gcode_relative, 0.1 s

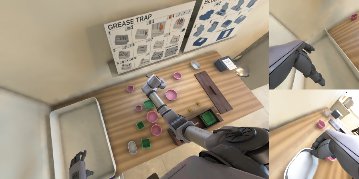R 437 -390 874, 0 12 -99, -1 -99 -12, 0, tips 15 43 124, 21 54 125, 5 52 125, -11 40 63, -27 38 57. L 224 271 1000, 12 0 -99, -99 0 -12, 96, tips 15 12 123, 26 -105 124, 5 -106 125, -16 -106 122, -40 -102 103. Base. Head -31 68. Camera 209 -30 1731, 33 -20 -92, -52 -85 0

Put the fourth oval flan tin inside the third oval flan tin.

T1 G91 G1 X-21.9 Y-1.7 Z12.8
T1 M100 (ring) 0.0 0.0 -1.0
